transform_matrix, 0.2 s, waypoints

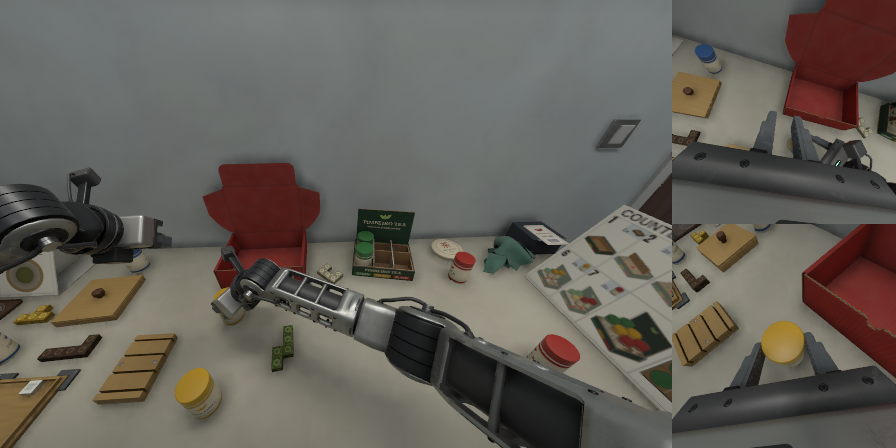R 519 212 885, 40 58 -71, 82 -57 0, 55. L 522 301 1075, 70 1 -71, 1 -100 0, 22. Base. Camera 128 -11 1359, 82 -11 -56, -13 -99 0
right matrix: 0.402 0.823 0.401 0.519 0.581 -0.567 0.583 0.212 0.707 -0.001 -0.707 0.885; gripper: 0.055
left matrix: 0.711 0.006 0.703 0.522 0.002 -1.000 0.006 0.301 0.703 -0.003 -0.711 1.075; gripper: 0.022
base: 0.000 0.000 0.000

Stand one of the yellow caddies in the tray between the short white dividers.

right matrix: 0.401 0.823 0.401 0.519 0.582 -0.567 0.583 0.212 0.708 0.000 -0.707 0.899; gripper: 0.050
